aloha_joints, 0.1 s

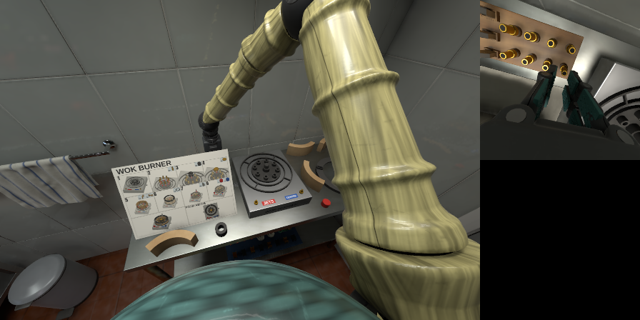R joints 131 0 28 99 -32 -40 38, 732 21 108, -1 0 -100, 12 -99 0, 22. Torso joints 676. Base. Camera 132 -13 679, 71 -11 -69, -16 -99 0
[2.280, -0.007, 0.482, 1.724, -0.563, -0.703, 0.665, 0.20, 0.676, 0.000, 0.000, 0.000]

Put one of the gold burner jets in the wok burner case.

[2.274, -0.011, 0.477, 1.727, -0.566, -0.689, 0.668, 0.20, 0.676, 0.000, 0.000, 0.000]
